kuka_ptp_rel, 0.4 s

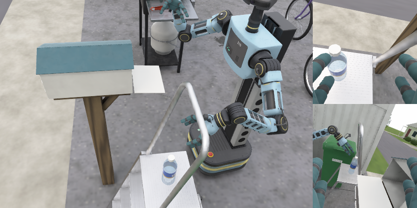R joints 47 27 9 114 102 -86 54, 441 -148 1292, 27 96 -7, 91 -23 35, 112, tips 19 -66 131, 19 66 131, -19 66 131, -19 -66 131. L joints 6 54 25 108 -112 73 -86, 542 445 1057, 79 -17 -58, -8 -98 18, 92, tips 19 54 131, 19 -54 131, -19 -54 131, -19 54 131. Torso joints 679. Camera 887 1066 1965, -20 -66 -73, -97 26 4

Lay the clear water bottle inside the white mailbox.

R: PTP_REL {A1 0.11, A2 0.03, A3 -0.01, A4 0.06, A5 0.02, A6 0.00, A7 0.14}
L: PTP_REL {A1 27.95, A2 0.97, A3 -27.46, A4 -17.29, A5 -9.60, A6 9.38, A7 4.36}
L: GRIP(92.1)
